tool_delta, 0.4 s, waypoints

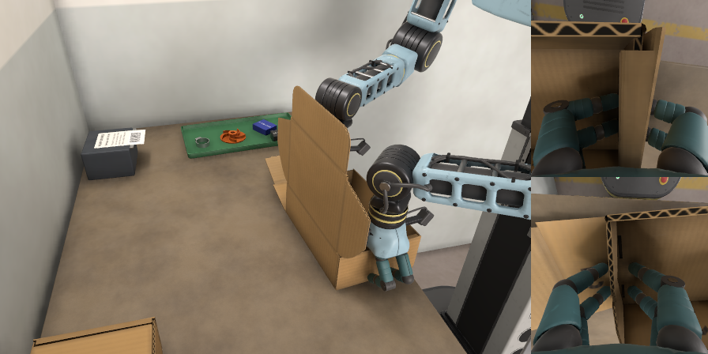R 112 528 725, -11 99 -3, 28 0 -96, 25, tips 18 -22 131, 19 19 131, -19 19 131, -19 -19 131. L 192 557 519, 1 100 0, 33 0 -94, 4, tips 19 14 107, 19 -6 108, -19 -6 108, -19 14 108. Base. Camera 554, 0 55 83, 100 1 0

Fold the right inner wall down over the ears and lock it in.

R499499485500500499508t500495500i500503500m500503500r500497500 L500500500500500500496t500496498i500506496m500507495r500492494 B500500500
